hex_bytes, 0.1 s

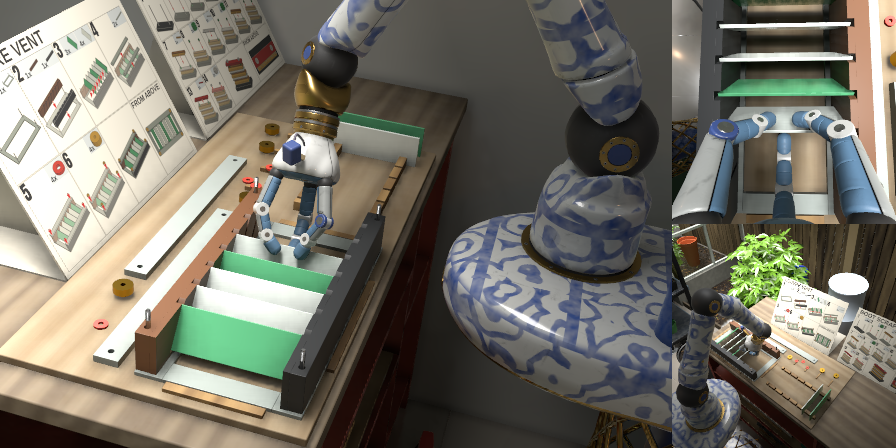R -2 637 1005, -13 85 -51, -71 28 65, 23, tips 0 -19 147, 17 10 147, -17 10 147. Camera 707, 5 51 86, 100 -9 0

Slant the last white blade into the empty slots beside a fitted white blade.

7D481674A7F47E4803D75800800800800800800800800800
